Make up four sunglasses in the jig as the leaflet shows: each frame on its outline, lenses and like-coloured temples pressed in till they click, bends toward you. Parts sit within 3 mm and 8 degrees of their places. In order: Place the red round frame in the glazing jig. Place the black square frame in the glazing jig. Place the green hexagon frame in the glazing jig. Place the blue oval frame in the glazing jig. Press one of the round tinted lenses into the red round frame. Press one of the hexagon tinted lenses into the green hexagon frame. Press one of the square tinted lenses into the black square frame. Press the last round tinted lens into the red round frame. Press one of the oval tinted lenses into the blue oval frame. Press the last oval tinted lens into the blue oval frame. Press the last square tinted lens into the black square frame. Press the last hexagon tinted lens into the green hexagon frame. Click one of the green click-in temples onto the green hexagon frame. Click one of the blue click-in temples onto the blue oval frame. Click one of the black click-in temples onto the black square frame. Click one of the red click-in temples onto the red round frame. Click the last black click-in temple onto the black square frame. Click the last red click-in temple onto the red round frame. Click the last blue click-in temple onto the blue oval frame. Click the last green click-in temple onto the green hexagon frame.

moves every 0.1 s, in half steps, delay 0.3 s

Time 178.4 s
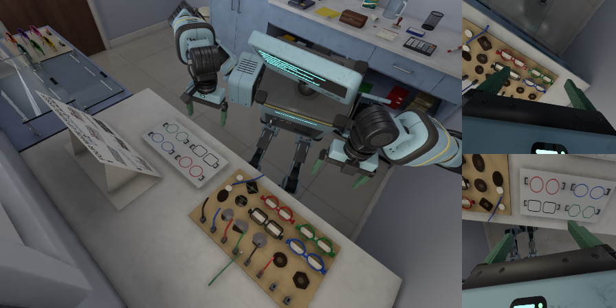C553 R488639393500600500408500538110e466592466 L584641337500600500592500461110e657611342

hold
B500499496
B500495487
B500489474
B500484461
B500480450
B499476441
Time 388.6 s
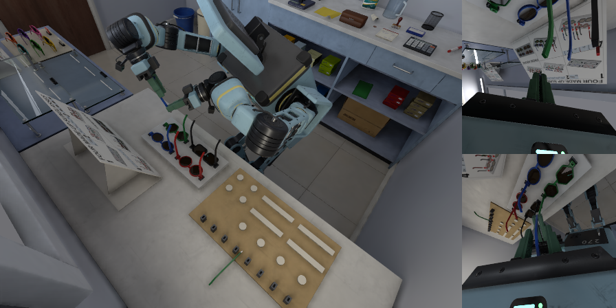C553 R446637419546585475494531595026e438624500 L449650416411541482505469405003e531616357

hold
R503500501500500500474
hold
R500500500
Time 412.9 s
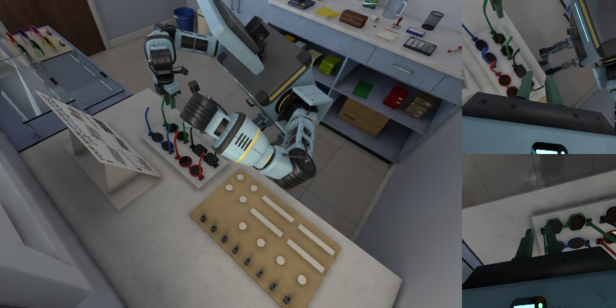C553 R446669446501600500574500433024e432632520 L489636387506577564599488505026e552632340

R471448539
R481468522
R492486510
hold
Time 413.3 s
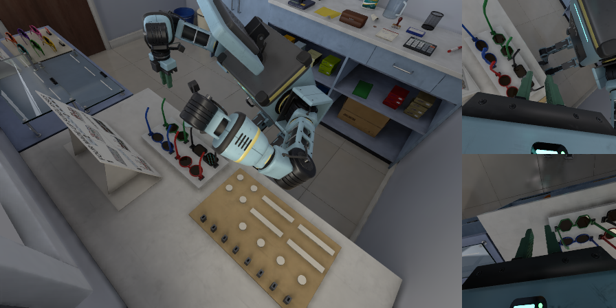C553 R441653460501600500574499433024e435624532 L489636387506577564599488505026e552633340

R500500500
hold
hold
hold
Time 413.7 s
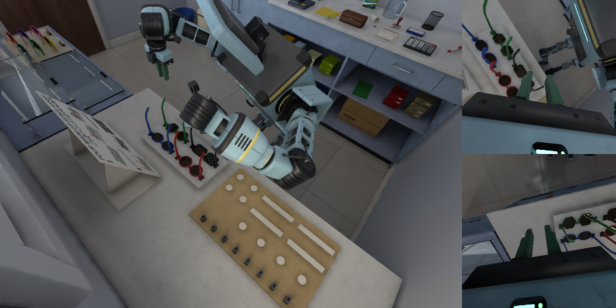C553 R438649463501600500574500433024e435623534 L489636387506577564599488505026e552633340

hold
hold
hold
hold
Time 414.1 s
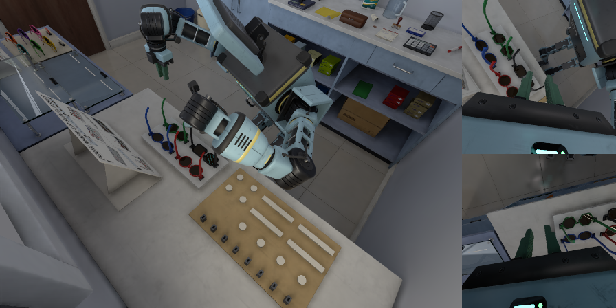C553 R438649463501600501574500433024e435623534 L489636387506577564599488505026e552633340

hold
hold
hold
hold
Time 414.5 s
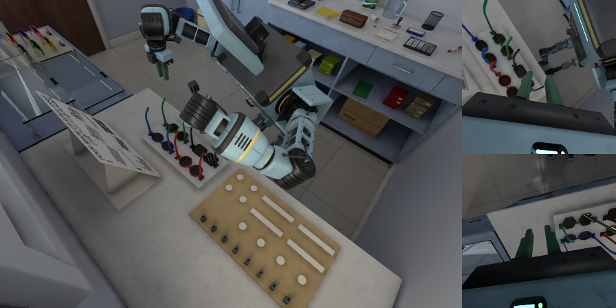C553 R438649463501600501574500433024e435623534 L489636387506577564599488505026e552633340

done
